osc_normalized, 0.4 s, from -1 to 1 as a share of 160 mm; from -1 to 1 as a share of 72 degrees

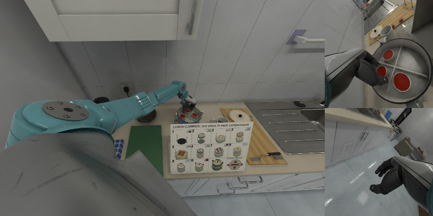R 425 -607 111, 0 0 -100, 86 -50 0, 38, tips 15 20 124, 24 73 125, 7 73 125. L 596 335 145, -9 5 -99, -89 44 10, 22, tips 15 -20 125, 15 -70 126, 7 -44 67. Base. Head 46 45. Camera 82 58 722, 50 51 -70, 72 -70 0

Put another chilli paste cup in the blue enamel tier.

[0.000, 0.000, 0.000, 0.000, 0.000, 0.000, 0.22, 0.000, 0.000, 0.000, 0.000, 0.000, 0.000, 0.000, 0.000, 0.000, 0.009, -0.001, -0.020, 0.000, 0.000, 0.000, 0.56, -0.001, 0.035, 0.004, -0.004, -0.037, 0.006, 0.000, 0.000, 0.000, 0.000, 0.000, 0.000, 0.000, 0.000]
